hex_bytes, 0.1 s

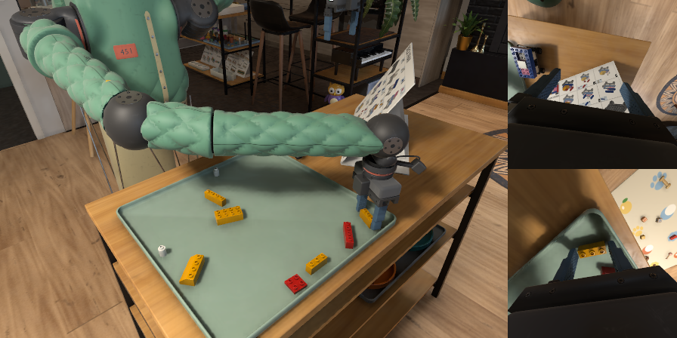R 249 532 596, 0 100 0, 25 0 -97, 56. L 283 258 1202, 0 100 0, 82 0 57, 110. Base. Camera 558, -2 55 83, 100 3 0

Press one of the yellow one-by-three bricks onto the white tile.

8047FA7FE7FF80C800DAF800800800800800800000800800800
